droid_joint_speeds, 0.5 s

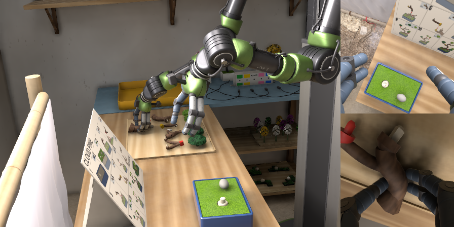R joints 34 14 48 -62 -33 -81, 480 -553 33, 22 -15 -96, -11 98 -18, 23, tips 0 -20 146, 12 20 147, -12 20 148. L joints 1 11 101 39 -92 86, 608 160 311, 39 2 -92, -4 -100 -4, 85, tips 0 52 146, 12 -50 147, -12 -50 147. Torso joints 784. Base. Camera 1070 1118 734, -38 -86 -34, -90 43 -6

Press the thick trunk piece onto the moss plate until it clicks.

[0.00, -0.07, 0.21, 0.17, -0.07, -0.21, 0.97, 0.000, 0.052, -0.030, 0.000, -0.038, -0.020, 0.000, -0.038, -0.019, 0.00, 0.00, 0.00, 0.00, 0.00, 0.00, 0.33, 0.000, 0.000, 0.000, 0.000, 0.000, 0.000, 0.000, 0.000, 0.000, 0.000, 0.000, 0.000, 0.000]
